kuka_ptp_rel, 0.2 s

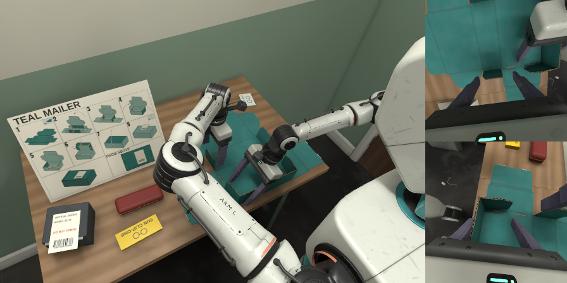R joints 78 17 -101 93 83 -49 -16, 420 93 18, 1 48 -88, 100 3 3, 90. L joints 98 21 -111 71 104 -76 -41, 557 132 97, 0 0 -100, -100 -3 0, 96. Torso joints 361. Base. Camera 44 429 890, 54 -31 -78, -45 -89 4

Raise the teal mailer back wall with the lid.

R: PTP_REL {A1 -0.04, A2 -0.04, A3 0.04, A4 -0.16, A5 0.12, A6 -0.03, A7 -0.17}
R: GRIP(90.3)
L: PTP_REL {A1 -2.68, A2 -1.17, A3 -0.07, A4 -3.01, A5 -1.18, A6 1.37, A7 -1.88}
